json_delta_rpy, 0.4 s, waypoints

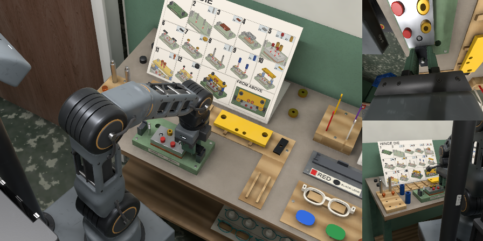R 354 -3 73, 0 0 -100, 98 22 0, 21. Base. Camera -248 -487 1152, 47 41 -78, 67 -74 1

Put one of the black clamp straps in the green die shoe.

{"arm": {"position": {"x": -0.1, "y": 0.1, "z": -9.5}, "grip": 0.00}, "base": {"forward": 0.2, "left": 0.0, "turn_left": 0.0}}
